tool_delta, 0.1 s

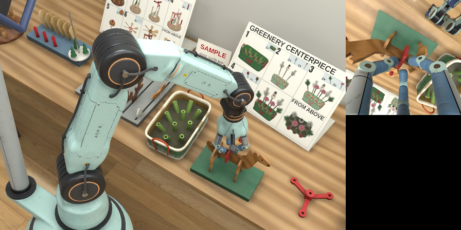R 179 1011 695, 4 100 -3, -82 5 57, 22, tips 0 -19 147, 17 10 147, -16 9 147. Base. Camera 1161, 0 78 63, 100 0 0

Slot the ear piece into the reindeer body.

R498504488500500500501t500500500i500499499m500500500
